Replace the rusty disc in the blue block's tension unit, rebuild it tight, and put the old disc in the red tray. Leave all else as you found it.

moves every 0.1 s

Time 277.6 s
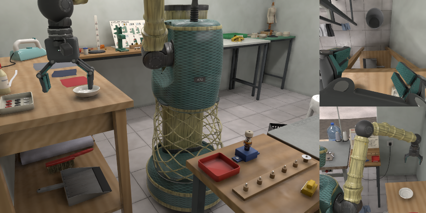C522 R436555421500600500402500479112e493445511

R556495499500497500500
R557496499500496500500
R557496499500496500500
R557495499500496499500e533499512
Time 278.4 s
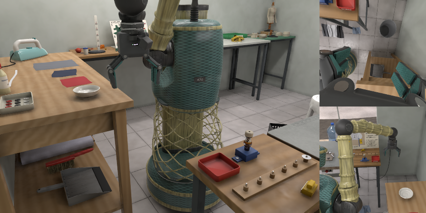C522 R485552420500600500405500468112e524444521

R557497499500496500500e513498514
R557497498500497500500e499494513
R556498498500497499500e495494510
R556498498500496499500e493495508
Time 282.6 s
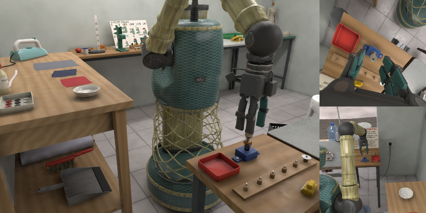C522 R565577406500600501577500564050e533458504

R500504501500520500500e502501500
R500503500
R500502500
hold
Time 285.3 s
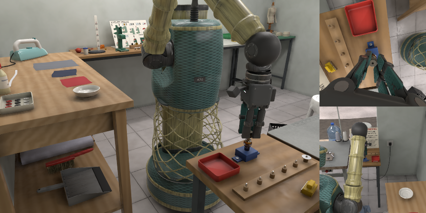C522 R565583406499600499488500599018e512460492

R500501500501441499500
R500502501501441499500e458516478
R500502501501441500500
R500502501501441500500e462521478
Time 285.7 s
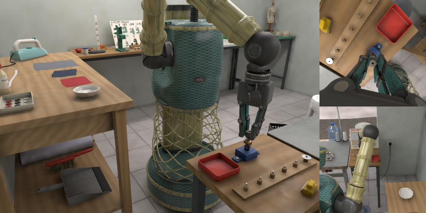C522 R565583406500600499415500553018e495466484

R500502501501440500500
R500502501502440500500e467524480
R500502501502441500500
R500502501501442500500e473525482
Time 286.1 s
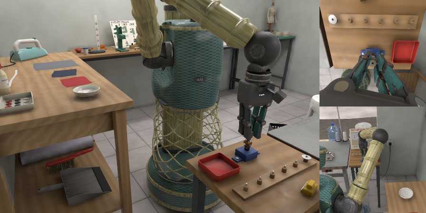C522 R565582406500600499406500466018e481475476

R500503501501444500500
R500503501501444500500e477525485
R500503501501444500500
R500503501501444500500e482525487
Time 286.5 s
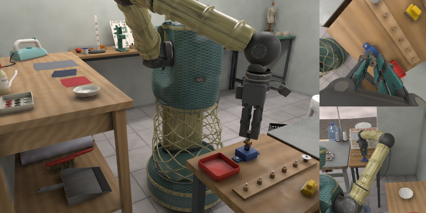C522 R565582406500600499463499407018e471485470

R500503501501445500500
R500503501501446500500e486523488
R500503501501447500500
R500503501501446500500e489522490
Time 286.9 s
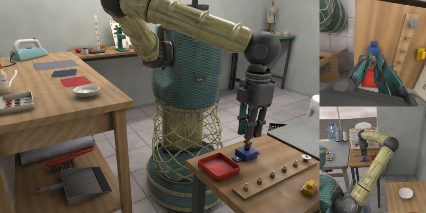C522 R565582406500600499543499410018e465494466

R500503501501446500500
R500503501501446500500e491521491
R500503501501446500500
R500503501501447500500e494520492
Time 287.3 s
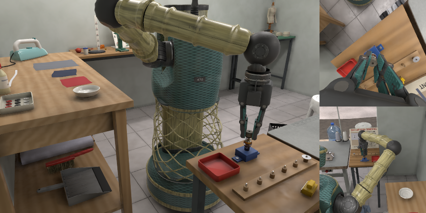C522 R565582406501600499595499470018e461502462

R500503501501448501500
R500503501501448501500e496518493
R500503501501449501500
R500503501501451500500e497516494
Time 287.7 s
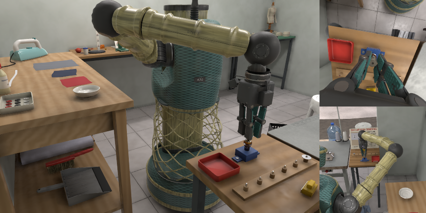C522 R565582406500600499589500545018e458509460

R500503501501465500500
R500503501501485500500
hold
hold
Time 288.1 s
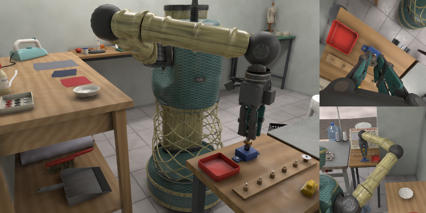C522 R565582406500600500570500571018e457511459

R501503501501501501522
hold
hold
R500500501500500500500
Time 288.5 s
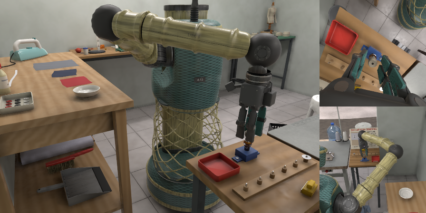C522 R565583406500600500571500571040e458511459

R500500501500506500500
R500498500500525500500e501494502
R500495499500542500500
R500496500499549500500e504485505
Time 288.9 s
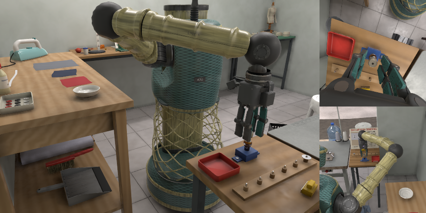C522 R565582406500600500590500543040e459508460

R500499501500551500500e504486505
R500500500500552500500
R501500500500553500500e507484506
R501499501500554500500
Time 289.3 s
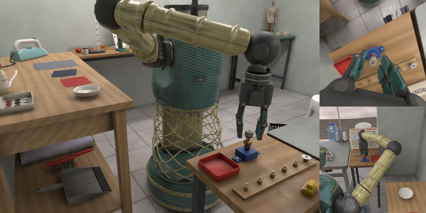C522 R565582406500600500594500467040e461502462

R500500500500554501500e508483507
R500499500500554501500
R500500500500554500500e509482508
R501499500499554500500
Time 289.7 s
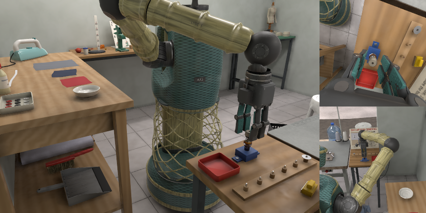C522 R565582406500600500540500408040e465494466

R500499500499553500500e512481509
R501499501500553500500
R500500500500555500500e515480510
R500500500500556501500
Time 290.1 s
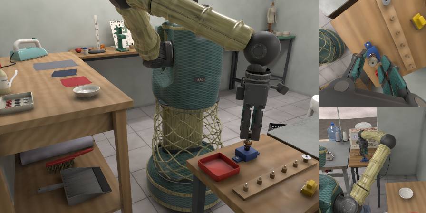C522 R565582406501600500461500408040e471485470

R500500501500556501500e519479512
R500499500500557500500
R499499500500558500500e522478515
R500499500500558500500
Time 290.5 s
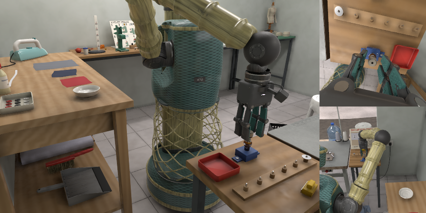C522 R565582406500600500405500470040e480475476

R501499500500559500500e529479517
R501499500500559500500e530480517
R500500500500559501500
R500499501500559501500e535482519
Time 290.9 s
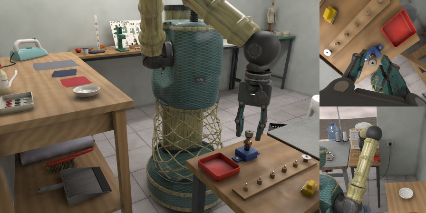C522 R565582406500600501417500555040e494466483

R501499501499559501500
R500500500499559500500e537487519
R500499500500559500500
R500500500500559500500
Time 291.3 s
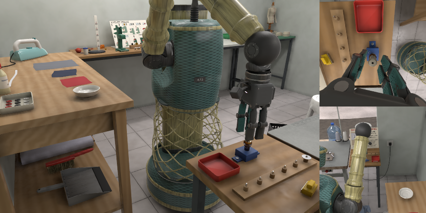C522 R565582406500600500491500600040e510461492

R501499500500559500500e541494519
R501499501500558500500
R500500500500555500500e539499518
R500500500500549501469
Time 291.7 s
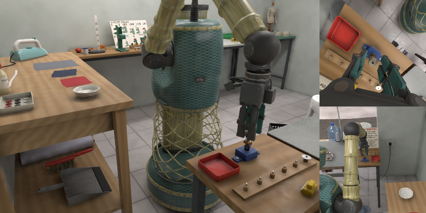C522 R565582406501600500570499571040e528459500

R500500500500530501500
R500500500500511500500
hold
R500500501500497500500
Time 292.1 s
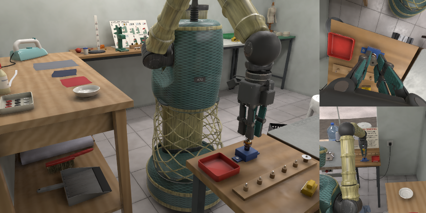C522 R565582406500600501587500549019e534460502

R500500501500481500500e483498494
R500500501500462500500
R500500501500448500500e461498483
R500500500500442500500
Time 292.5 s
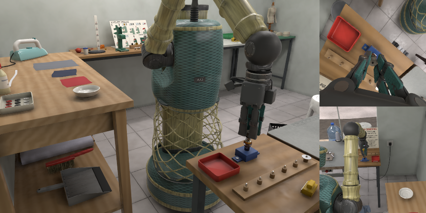C522 R565582406499600500554500584018e524459498

R500500500501440500500
R500500500501440500500e454508479
R500500500501441499500
R500500500501441499500
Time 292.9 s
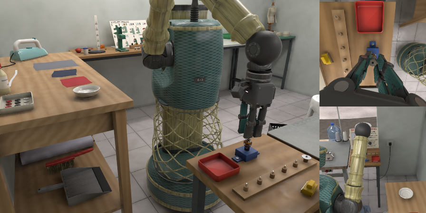C522 R565582406499600499468500595018e506461490

R500500500501441499500e458515478
R500500500501441499500
R500500500501441499500e461521478
R500501500501441500500
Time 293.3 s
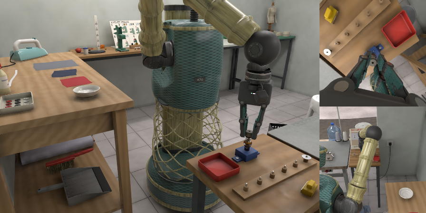C522 R565582406500600499406500534018e490468482

R500501500501441500500e468524480
R500501500501441500500
R500501500501442500500e474525483
R500501500501443500500
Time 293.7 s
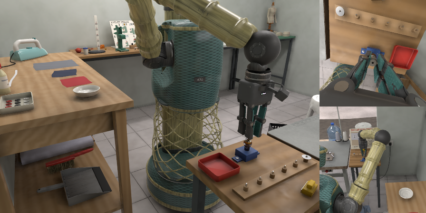C522 R565582406500600499414500449018e477478474

R500501500501443500500e479525485
R500501500501444500500
R500501500501445500500e483523487
R500501500500445500500
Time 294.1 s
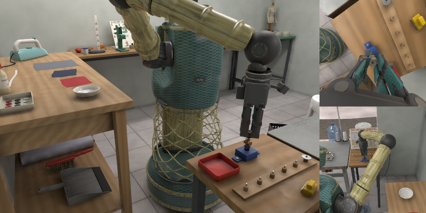C522 R565582406500600500481500402018e469488469

R500501500500446500500e486522489
R500501500501446500500
R500501500501446500500e489521491
R500501500501446500500
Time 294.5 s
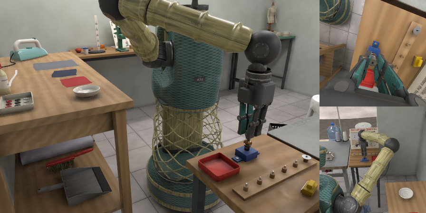C522 R565581406500600500559500419018e464496465

R500501500501446500500e491519492
R500501500501446500500
R500500500501447500500e493519493
R500500500501447500500
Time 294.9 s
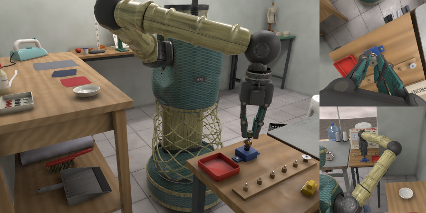C522 R565581406500600499599500487018e460504462

R500500500501448500500e495516494
R500500500501449500500
R500500500501450500500e497515495
R500500500500464500500
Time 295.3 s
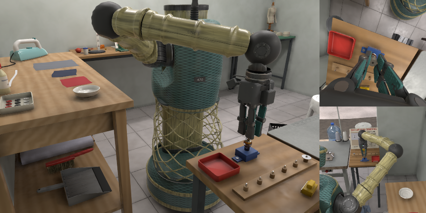C522 R565581406500600500580500560018e458510459

R500500500500484500500
hold
hold
R500500500500500500522
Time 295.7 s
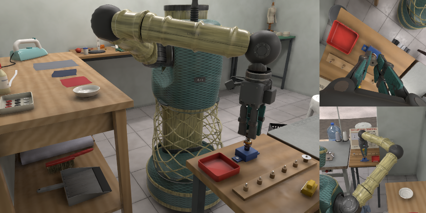C522 R565581406500600500571500571018e458512459

hold
hold
hold
R502500502500505500500
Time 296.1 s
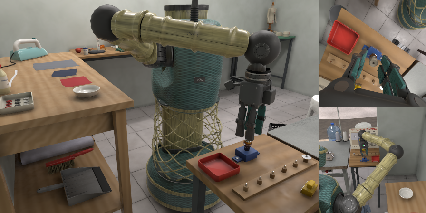C522 R565581406500600500570500571040e457512459

R501500501500523500500e503495501
R500500500500541500500
R500500500500549500500e505487504
R501499501500551500500
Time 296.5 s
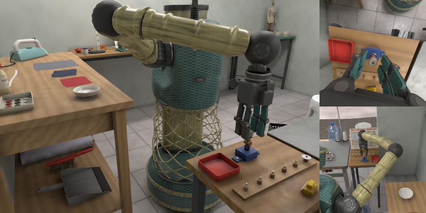C522 R565582406500600500596500527040e459508460

R500500500500552500500e506485505
R500499500500553500500e506485505
R500500500500554501500
R501500501500554500500e508483506
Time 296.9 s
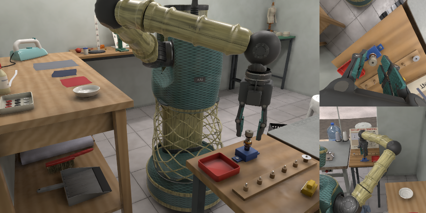C522 R565582406500600500587500450040e462500463

R501499501500554500500
R500499500500554500500e509482508
R500499500500554501500
R500500500500554501500e511482509
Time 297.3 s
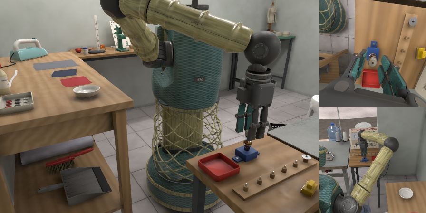C522 R565582406500600501523500403040e466492466

R500499500499554500500
R500500500499555500500e513480510
R500499501500556500500
R500500500500556500500e518479512
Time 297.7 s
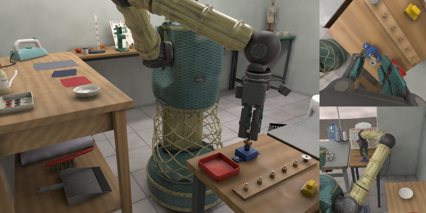C522 R565582406500600500444500417040e472483471

R500500500500556500500
R500499500500557500500e523478514
R500498500500558500500
R500499500500559500500e528478516
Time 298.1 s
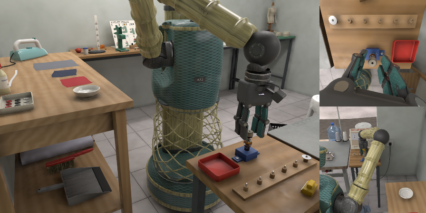C522 R565582406500600500401500489040e482474477

R501500501500559501500
R501500501500559501500e532481517
R500499500500559500500
R499499500500559500500
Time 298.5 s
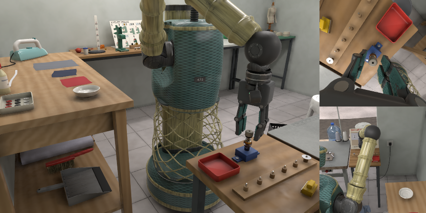C522 R565582406500600500429500571040e496465484

R500499500500559500500e537486520
R502499501499559500500
R500500500500559500500e539491519
R500499500500559501500
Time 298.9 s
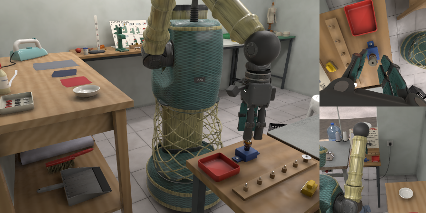C522 R565582406500600500511500599040e513460493

R500500500500559501500e541496518
R501500501500555500500
R500499501500550500469
R500500500500532500500
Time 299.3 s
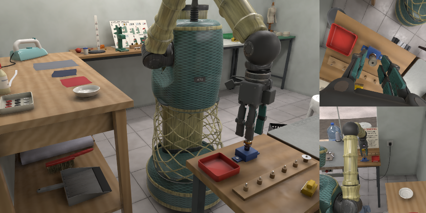C522 R565582406500600501581499559037e530459501

R501500500499512500500
R500500500500502500500
R500500500500498500500
R500500500500483500500e486499494
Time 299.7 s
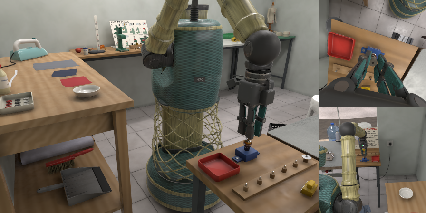C522 R565582406500600500587500550019e532459502

R500500500500463500500
R500500500500450500500e462500484
R500500500500444500500
R500500500500441500500e456504479
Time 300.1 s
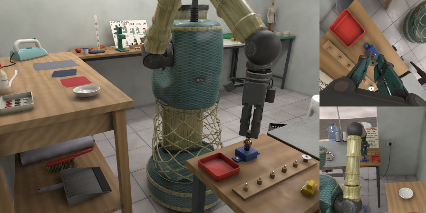C522 R565582406499600500536500593019e519459496

R500500500500440500500
R500501500501441499500
R500501500501441499500e457515478
R500501500501441500500
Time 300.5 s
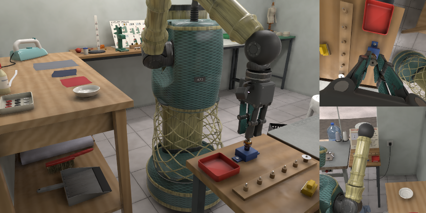C522 R565582406499600499449501586019e501463488

R500501500501441500500e461519478
R500501500501441500500
R500501500501441500500e466523479
R500501500501441500500
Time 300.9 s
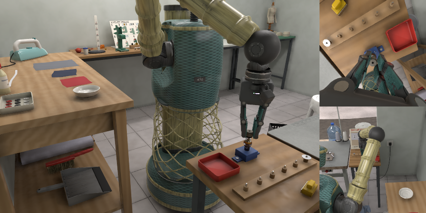C522 R565582406500600499401500515019e485471479

R500501500501441500500e472525482
R500501500501442500500
R500501500501443500500e477525484
R500501500501444500500
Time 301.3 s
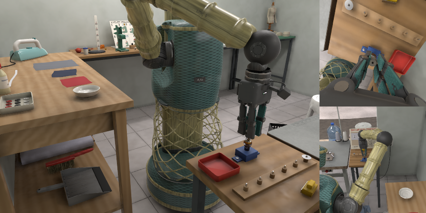C522 R565581406500600499425500433019e474481473

R500501500501444500500e482524486
R500501500501444500500
R500501500501445500500e485523488
R500501500501446500500
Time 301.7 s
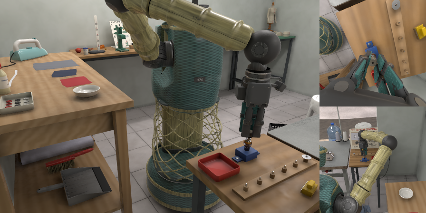C522 R565581406500600499500499400019e467490467

R500501500501446500500e489522490
R500501500501446500500
R500501500501446500500e491520491
R500501500501447500500
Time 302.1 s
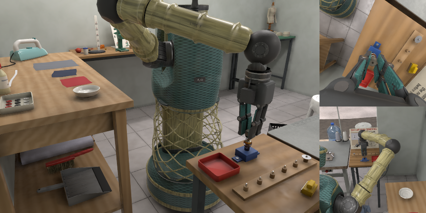C522 R565581406500600500573499431019e462499464

R500501500501447500500e493519492
R500500500500446500500
R500500500500447500500e495518493
R500500500500448500500
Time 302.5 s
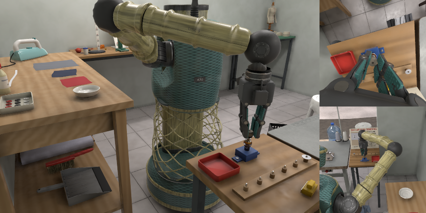C522 R565581406500600500600500505019e459506461

R500500500500449500500e497515494
R500500500500450500500
R500500500500462500500e498511496
R500500500500481500500
